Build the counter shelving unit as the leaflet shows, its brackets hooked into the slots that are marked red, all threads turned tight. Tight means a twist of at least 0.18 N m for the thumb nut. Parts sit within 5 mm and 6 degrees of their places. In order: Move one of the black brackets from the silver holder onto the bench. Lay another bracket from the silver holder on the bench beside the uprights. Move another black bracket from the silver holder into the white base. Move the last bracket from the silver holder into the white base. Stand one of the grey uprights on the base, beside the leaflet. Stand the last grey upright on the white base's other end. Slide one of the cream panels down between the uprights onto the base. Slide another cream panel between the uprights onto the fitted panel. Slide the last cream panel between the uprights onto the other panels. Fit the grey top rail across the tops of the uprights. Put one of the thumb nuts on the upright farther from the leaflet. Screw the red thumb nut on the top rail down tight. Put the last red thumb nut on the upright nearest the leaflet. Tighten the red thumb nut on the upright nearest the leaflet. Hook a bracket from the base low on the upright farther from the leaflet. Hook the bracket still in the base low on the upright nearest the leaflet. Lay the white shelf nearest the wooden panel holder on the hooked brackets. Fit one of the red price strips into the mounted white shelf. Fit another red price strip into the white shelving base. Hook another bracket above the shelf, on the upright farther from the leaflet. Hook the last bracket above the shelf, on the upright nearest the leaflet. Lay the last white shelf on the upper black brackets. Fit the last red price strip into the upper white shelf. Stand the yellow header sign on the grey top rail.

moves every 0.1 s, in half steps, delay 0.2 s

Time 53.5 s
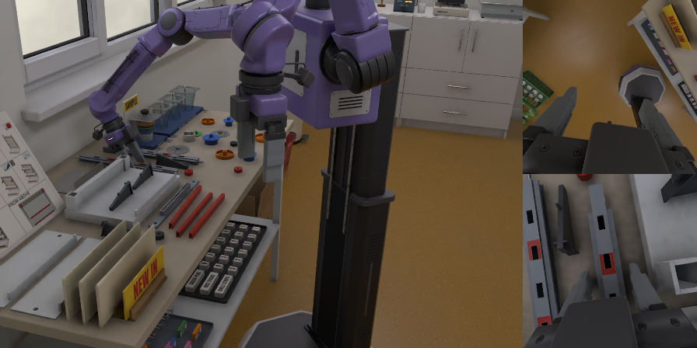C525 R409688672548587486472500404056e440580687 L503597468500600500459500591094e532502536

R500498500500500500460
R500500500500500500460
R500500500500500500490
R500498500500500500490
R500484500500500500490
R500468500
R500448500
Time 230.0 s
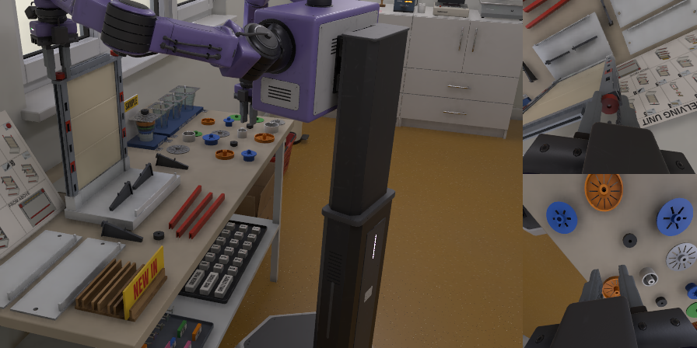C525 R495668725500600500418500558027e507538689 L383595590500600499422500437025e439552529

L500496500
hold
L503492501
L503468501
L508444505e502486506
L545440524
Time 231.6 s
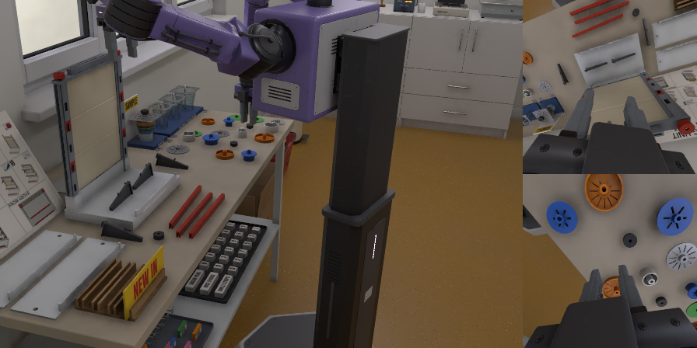C525 R495668725500600500418500558027e508538689 L419589612505600501434504425046e441544532

L576616574507426474500
L574616575507426474500
L575616577508424476500
L573618577508424476500e472522551
L571616578508426476500e470526558
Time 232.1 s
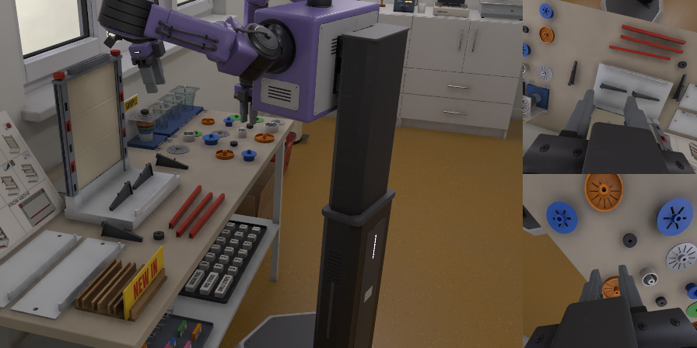C525 R495668725500600500418500558027e508538689 L436613628520597513485516402046e436546539

L561616578508426476500
L549614580507426474500
L524614583504428471500
L499614585502432465500
L472614587500434460500e477588577
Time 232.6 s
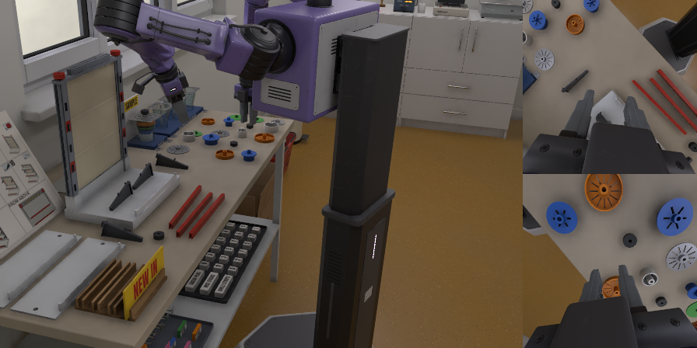C525 R495668725500600500418500558027e508538689 L449638645525592530542517411046e430551553

L458608584500436460500
L466576557500454472500
L481540528
L495512508
hold
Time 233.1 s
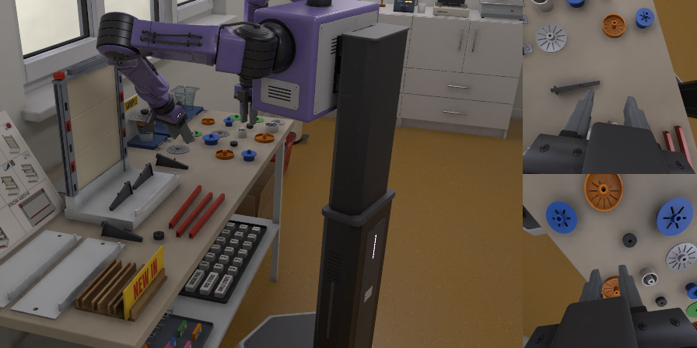C525 R495668725500600500418500558027e508538689 L446660663532584543580500440046e425566570

hold
hold
hold
L498502501
L498502501
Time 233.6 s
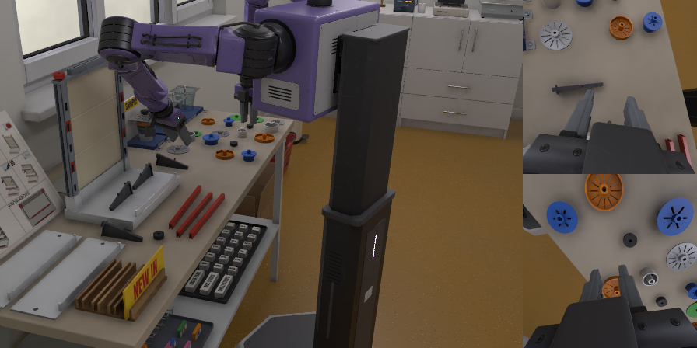C525 R495668725500600500418500558027e508538689 L445662664532584544582499443046e425568571

L498502501
hold
hold
hold
B500500501
B500500509
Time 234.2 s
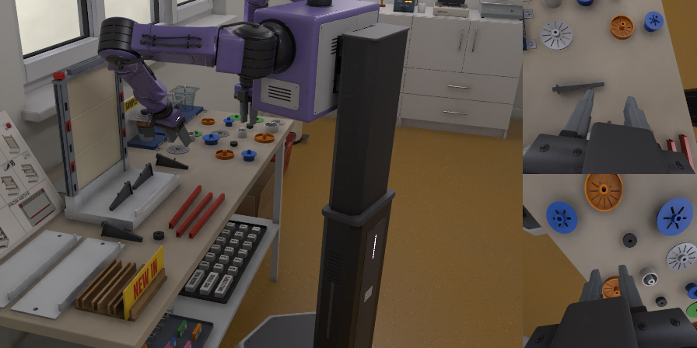C525 R495668725500600500418500558027e508538689 L445662664532584544582499443046e425568571

B500500525
L499500498 B500500543
R497498497 L498500494 B500500556
R496498495 B500500564
L499500496 B500500567
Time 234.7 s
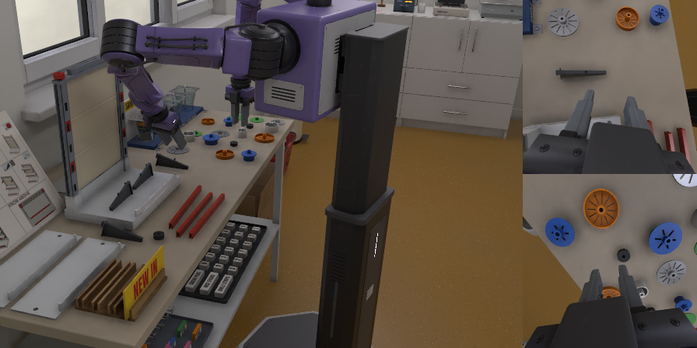C525 R486668720500600500414500550027e502538686 L440662655528584547587499450046e428568563

B500500564
B500500556
B500500543
B500500527
hold
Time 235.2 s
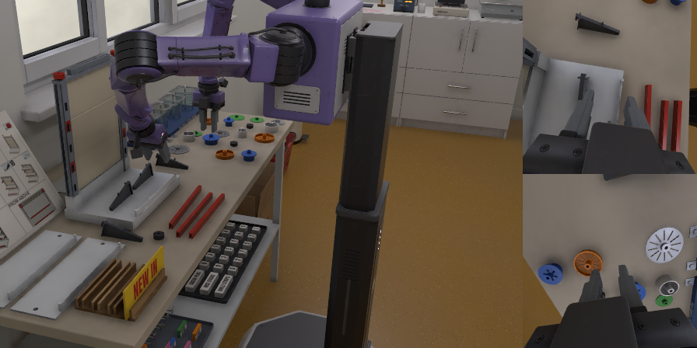C525 R461668702500600500404500529027e485538673 L432662628516584552596499471046e442568536

R502500504 L502498506
hold
hold
R500500500 L500500498
hold
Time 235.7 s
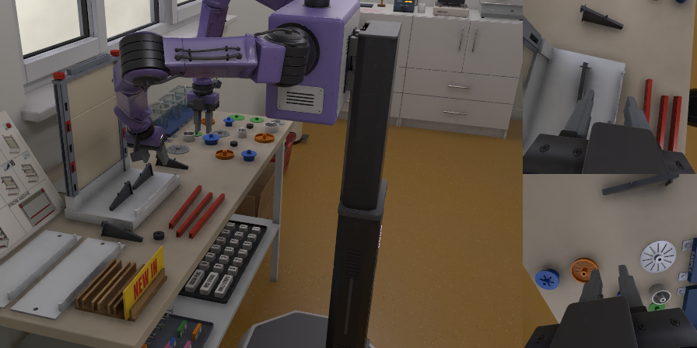C525 R459668700500600500404500526027e482538670 L432662626515584552597499474046e445568531

hold
hold
L476510510500500500481
L452518516
L434526522502502502500
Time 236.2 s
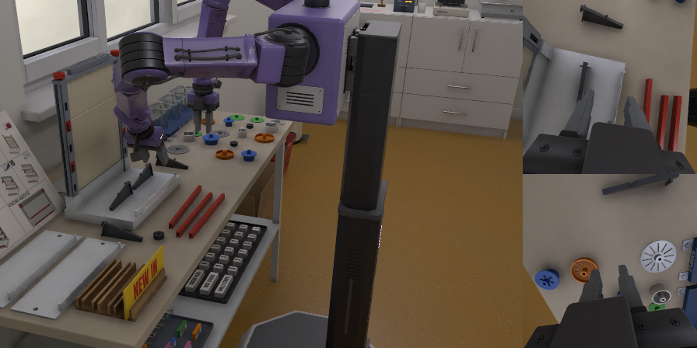C525 R459668700500600500404500526027e483538670 L432662625515584553597499474046e445568531

L434526522
L454520516
hold
hold
hold
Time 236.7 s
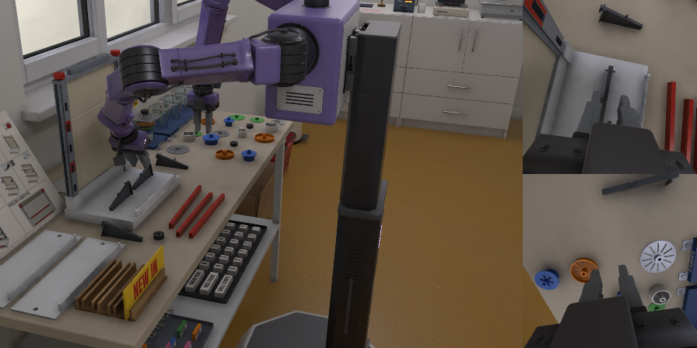C525 R459668700500600500404500526027e482538670 L420667630515583553596500473027e444575537

hold
hold
hold
L502522514498502500500
L504542528
